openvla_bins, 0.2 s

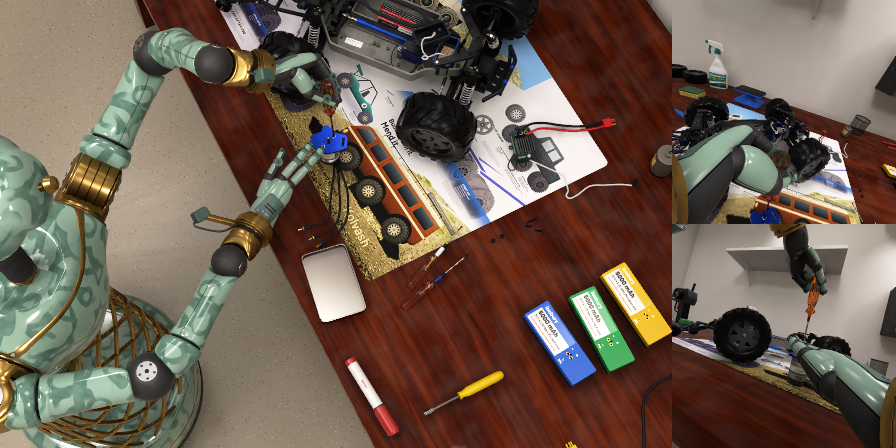R -97 -81 1821, 3 -43 90, 75 -59 -30, 25, tips 46 87 63, 22 120 81, 4 129 86. L -2 -190 1662, 68 65 33, -50 75 -44, 0, tips 13 -35 103, 15 -42 103, 6 -39 51. Camera 2443, -2 -36 -93

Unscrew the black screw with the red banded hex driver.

128 128 128 128 128 128 75 128 128 128 128 128 128 128 128 128 127 129 128 129 138 155 0 128 128 128 128 128 128 128 128 128
